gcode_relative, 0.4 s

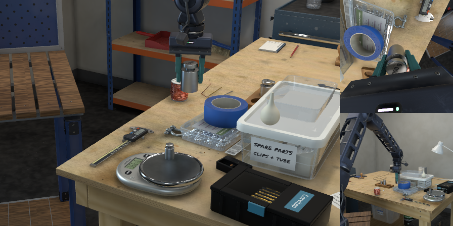R 540 541 137, 0 0 -100, -36 -93 0, 48. Camera 1918 93 664, -88 25 -40, 27 96 2

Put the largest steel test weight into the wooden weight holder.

G91 G1 X-26.6 Y73.6 Z-0.5 A-0.2 B0.0 C-2.0 S37.5
